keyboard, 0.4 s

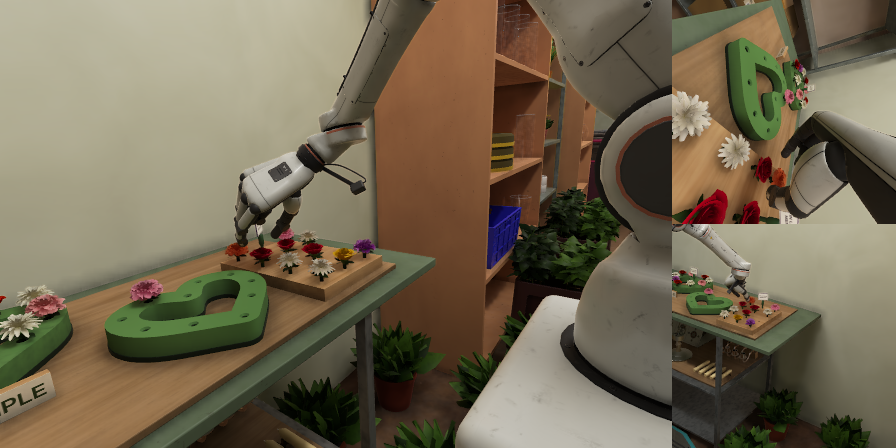R -178 206 780, -38 79 48, -78 0 -62, 35, tips 21 28 176, 22 105 178, 9 62 105, -14 57 94, -30 55 85. Base. Camera 318, -1 24 97, 100 6 0

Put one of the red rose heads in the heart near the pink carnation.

> s1
